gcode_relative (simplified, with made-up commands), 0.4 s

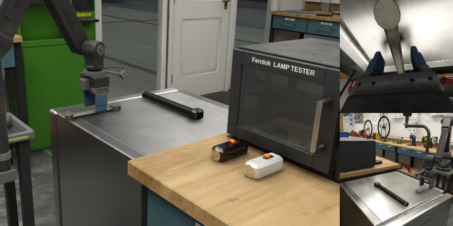R 375 100 31, 0 0 -100, 1 -100 0, 64. Camera -291 -1108 457, 60 74 -31, 78 -62 3

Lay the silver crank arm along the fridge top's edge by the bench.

G91 G1 X0.1 Y0.0 Z-11.3
